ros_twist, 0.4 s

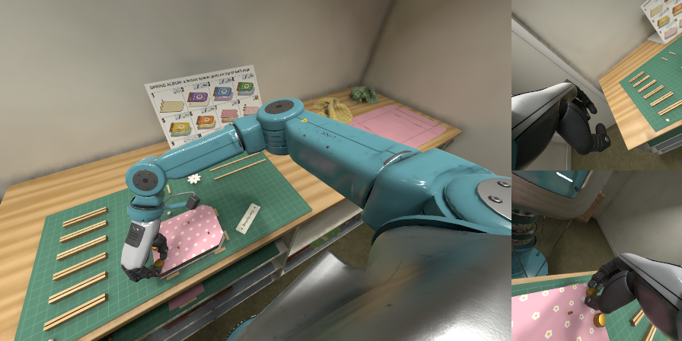R 386 56 56, 0 0 -100, -53 85 0, 14, tips 15 31 124, 24 60 126, 7 61 125. L 362 417 355, 0 0 -100, -100 0 0, 13, tips 17 -27 107, 17 -67 108, 6 -44 74. Base. Head -37 47. Camera 141 -48 518, 54 -41 -73, -60 -80 0

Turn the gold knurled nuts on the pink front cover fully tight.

right_twist: {linear: {x: -0.002, y: -0.001, z: 0.000}, angular: {x: -0.02, y: -0.01, z: -1.31}}
right_gripper: {position: 0.000}
right_thumb: {thumb_x: 0.005, thumb_y: 0.040, thumb_z: -0.017}
right_index: {index_x: -0.004, index_y: -0.020, index_z: -0.010}
right_middle: {middle_x: -0.002, middle_y: -0.017, middle_z: -0.009}
left_twist: {linear: {x: 0.000, y: 0.000, z: 0.000}, angular: {x: 0.00, y: 0.00, z: 0.00}}
left_gripper: {position: 0.013}
left_thumb: {thumb_x: 0.000, thumb_y: 0.000, thumb_z: 0.000}
left_index: {index_x: 0.000, index_y: 0.000, index_z: 0.000}
left_middle: {middle_x: 0.000, middle_y: 0.000, middle_z: 0.000}
cmd_vel: {linear: {x: 0.000, y: 0.000}, angular: {z: 0.000}}
head: {pan: 0.00, tilt: 0.00}
